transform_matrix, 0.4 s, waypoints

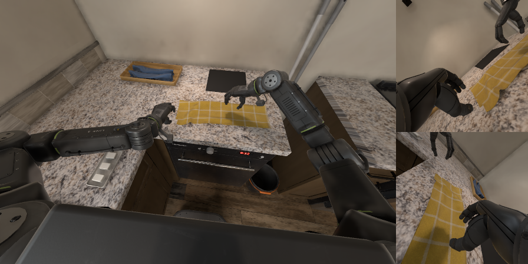R 608 -109 990, 11 8 -99, 38 92 12, 45, tips 13 11 104, 18 68 105, 4 68 105, -11 69 102, -23 71 92. L 497 159 1003, 52 -8 -85, -84 13 -53, 34, tips 12 -16 105, 18 -63 106, 3 -63 105, -10 -63 102, -23 -65 92. Base. Head 6 54. Camera 127 8 1423, 58 6 -81, 10 -100 0
right matrix: -0.917 0.383 0.112 0.608 0.393 0.916 0.085 -0.109 -0.070 0.122 -0.990 0.990; gripper: 0.045; thumb: 0.013 0.011 0.104; index: 0.018 0.068 0.105; middle: 0.004 0.068 0.105; ring: -0.011 0.069 0.102; little: -0.023 0.071 0.092
left matrix: -0.155 -0.840 0.520 0.497 -0.988 0.131 -0.083 0.159 0.002 -0.526 -0.850 1.003; gripper: 0.034; thumb: 0.012 -0.016 0.105; index: 0.018 -0.063 0.106; middle: 0.003 -0.063 0.105; ring: -0.010 -0.063 0.102; little: -0.023 -0.065 0.092
base: 0.000 0.000 0.000
head: 0.100 0.948

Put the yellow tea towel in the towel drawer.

right matrix: -0.992 0.111 0.052 0.619 0.113 0.993 0.036 -0.077 -0.047 0.042 -0.998 0.953; thumb: 0.013 0.010 0.104; ring: -0.011 0.068 0.102
left matrix: -0.156 -0.840 0.520 0.497 -0.988 0.132 -0.084 0.159 0.002 -0.526 -0.850 1.003; thumb: 0.012 -0.017 0.105; ring: -0.010 -0.062 0.102
